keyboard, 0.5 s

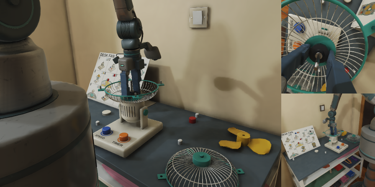R -31 284 845, 5 100 6, 63 -7 77, 49. Base. Camera 464, -1 33 94, 100 4 0

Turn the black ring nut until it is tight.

> r1 z10
